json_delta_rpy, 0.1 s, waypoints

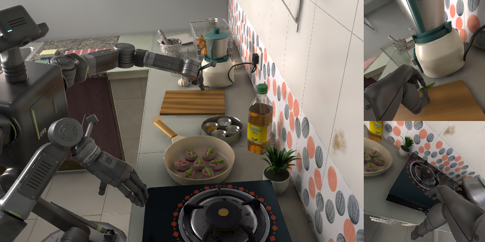R 434 -244 985, 0 0 -100, 100 0 0, 96, tips 15 -12 123, 21 106 124, 4 106 125, -13 107 122, -28 104 102. L 498 650 829, 22 23 -95, 31 -94 -15, 0, tips 18 -35 106, 19 -54 108, 7 -43 71, -9 -41 63, -21 -40 57. Base. Camera 763 -859 1631, -21 81 -54, 98 20 -7

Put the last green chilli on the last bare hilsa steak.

{"right": {"position": {"x": -0.3, "y": 0.1, "z": 0.2}, "rotation": {"roll": 0.1, "pitch": -0.1, "yaw": 0.0}}, "left": {"position": {"x": -0.2, "y": 0.2, "z": 12.7}, "grip": 0.01, "thumb": {"thumb_x": 0.0, "thumb_y": -1.3, "thumb_z": -0.5}, "index": {"index_x": 0.0, "index_y": 0.7, "index_z": -1.0}, "middle": {"middle_x": -0.1, "middle_y": 0.1, "middle_z": 0.2}, "ring": {"ring_x": -0.1, "ring_y": 0.0, "ring_z": 1.2}, "little": {"little_x": 0.2, "little_y": -0.2, "little_z": 0.0}}, "base": {"forward": 0.3, "left": -0.6, "turn_left": 0.0}}
